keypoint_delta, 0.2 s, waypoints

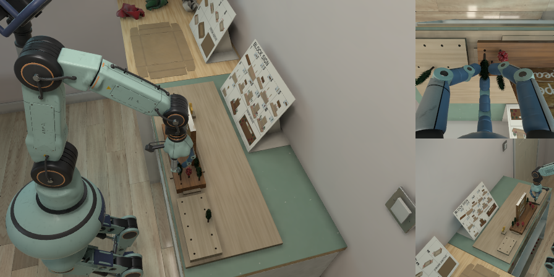R -77 878 663, 0 100 0, 26 0 96, 14, tips 0 -16 145, 13 8 145, -12 7 145. Base. Camera 1033, 2 74 67, 100 -2 0

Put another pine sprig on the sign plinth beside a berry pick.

R499528500505500513499500487t500521488i474485480m526485481 B500500500
